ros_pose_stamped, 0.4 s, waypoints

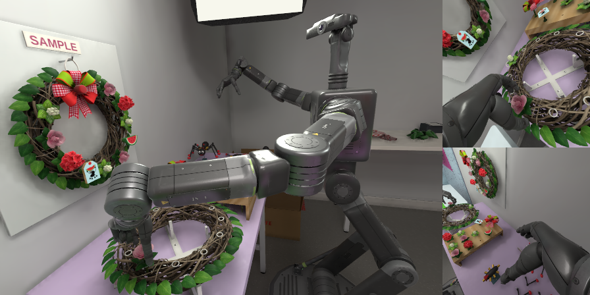R 500 -290 377, -21 43 -88, 90 43 0, 96, tips 15 -12 123, 21 106 124, 4 106 125, -13 107 122, -28 104 102. L 488 592 60, 0 0 -100, -79 61 0, 69, tips 15 -3 124, 24 -86 126, 6 -89 125, -10 -41 63, -22 -39 57. Base. Camera 170 911 404, 31 -91 -27, -95 -30 -7
right_pose: {position: {x: 0.5004, y: -0.2901, z: 0.3768}, orientation: {x: -0.516, y: -0.820, z: -0.132, w: 0.210}}
right_gripper: {position: 0.0960}
right_thumb: {thumb_x: 0.0150, thumb_y: -0.0120, thumb_z: 0.1231}
right_index: {index_x: 0.0211, index_y: 0.1056, index_z: 0.1242}
right_middle: {middle_x: 0.0040, middle_y: 0.1063, middle_z: 0.1253}
right_ring: {ring_x: -0.0125, ring_y: 0.1067, ring_z: 0.1216}
right_little: {little_x: -0.0281, little_y: 0.1044, little_z: 0.1022}
left_pose: {position: {x: 0.4880, y: 0.5924, z: 0.0600}, orientation: {x: -0.442, y: 0.897, z: 0.000, w: 0.001}}
left_gripper: {position: 0.0686}
left_thumb: {thumb_x: 0.0152, thumb_y: -0.0035, thumb_z: 0.1241}
left_index: {index_x: 0.0242, index_y: -0.0855, index_z: 0.1256}
left_middle: {middle_x: 0.0059, middle_y: -0.0887, middle_z: 0.1246}
left_ring: {ring_x: -0.0102, ring_y: -0.0413, ring_z: 0.0628}
left_little: {little_x: -0.0216, little_y: -0.0387, little_z: 0.0570}
base: {forward: 0.0000, left: 0.0000, turn_left: 0.000}

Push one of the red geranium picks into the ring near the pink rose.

right_pose: {position: {x: 0.5004, y: -0.2898, z: 0.3768}, orientation: {x: -0.515, y: -0.820, z: -0.132, w: 0.210}}
left_pose: {position: {x: 0.4700, y: 0.5443, z: 0.1136}, orientation: {x: -0.413, y: 0.911, z: 0.000, w: 0.001}}
left_gripper: {position: 0.0828}
left_thumb: {thumb_x: 0.0152, thumb_y: 0.0025, thumb_z: 0.1251}
left_index: {index_x: 0.0242, index_y: -0.0950, index_z: 0.1255}
left_middle: {middle_x: 0.0059, middle_y: -0.0955, middle_z: 0.1248}
left_ring: {ring_x: -0.0102, ring_y: -0.0413, ring_z: 0.0648}
left_little: {little_x: -0.0212, little_y: -0.0388, little_z: 0.0599}
base: {forward: -0.0002, left: -0.0001, turn_left: 0.000}
